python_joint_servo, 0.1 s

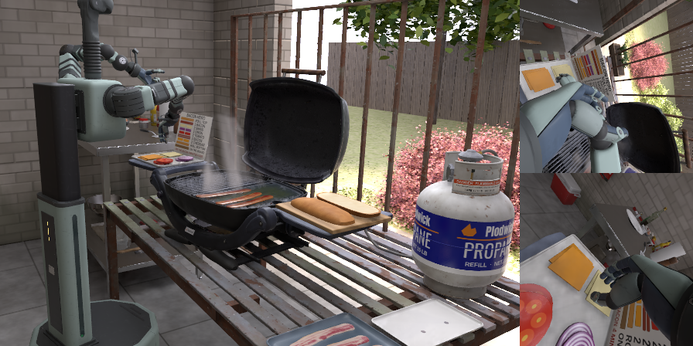R joints 101 -5 67 68 31 -20 -84, 501 171 354, 0 2 -100, 14 99 2, 26, tips 13 20 104, 17 59 105, 4 58 105, -11 59 102. L joints 148 54 75 139 60 12 113, 467 118 658, 68 -73 1, -48 -43 77, 39, tips 12 -4 104, 13 -74 105, 6 -37 62, -8 -34 55. Torso joints 781. Base. Camera -911 -1763 772, 72 66 -24, 68 -73 2
right.servo_j([1.767, -0.087, 1.165, 1.185, 0.534, -0.350, -1.465])
right.gripper.move(0.026)
right.move_thumb(0.013, 0.020, 0.104)
right.move_index(0.017, 0.059, 0.105)
right.move_middle(0.004, 0.058, 0.105)
right.move_ring(-0.011, 0.059, 0.102)
left.servo_j([2.582, 0.944, 1.311, 2.431, 1.055, 0.212, 1.980])
left.gripper.move(0.039)
left.move_thumb(0.012, -0.004, 0.104)
left.move_index(0.013, -0.074, 0.105)
left.move_middle(0.006, -0.037, 0.062)
left.move_ring(-0.008, -0.034, 0.055)
torso.move(0.781)
base.move(0.000, 0.000, 0.000)

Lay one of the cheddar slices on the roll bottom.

right.servo_j([1.767, -0.084, 1.165, 1.186, 0.532, -0.351, -1.467])
right.move_thumb(0.012, 0.020, 0.104)
right.move_middle(0.004, 0.059, 0.105)
right.move_ring(-0.011, 0.060, 0.102)
left.servo_j([2.580, 0.938, 1.311, 2.428, 1.055, 0.214, 1.982])
left.move_thumb(0.012, -0.003, 0.105)
left.move_index(0.013, -0.075, 0.105)
base.move(-0.004, 0.019, 0.013)
